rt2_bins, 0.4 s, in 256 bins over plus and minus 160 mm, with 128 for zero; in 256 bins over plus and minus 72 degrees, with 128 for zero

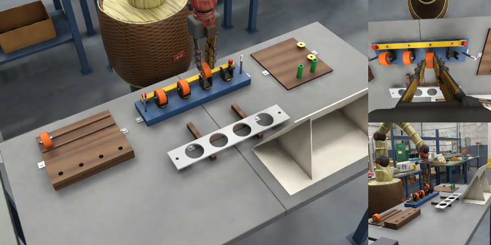R 474 -115 139, -1 0 -100, 24 97 0, 24. Camera 1237 -832 992, -53 43 -73, 67 74 -5

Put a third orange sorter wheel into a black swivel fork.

0 128 128 122 128 128 128 228
